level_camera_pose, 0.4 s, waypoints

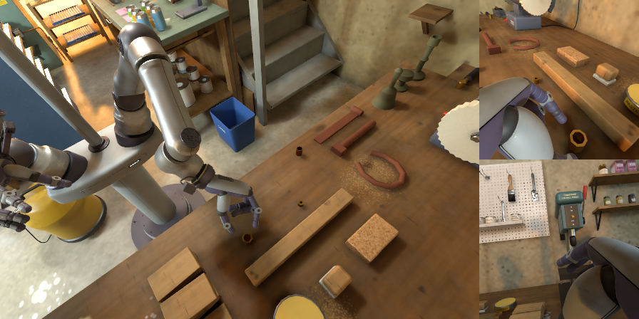R -471 392 225, 85 50 -19, 13 -54 -83, 106, tips 16 -12 136, 28 115 137, 6 116 138, -18 116 134. L -62 574 210, 12 78 -62, -95 -9 -31, 22, tips 17 -20 137, 25 -81 138, 6 -37 99, -11 -31 88. Camera 611, -10 80 59, 99 12 0
R382598306585550481513446417106t500500500i500500500m500500500r500500500 L485643303512578438405491469022t500500500i500500500m500500500r500500500

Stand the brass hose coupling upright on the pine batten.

L486648298513578438405491469012t500495500i499505499m500501498r500500498
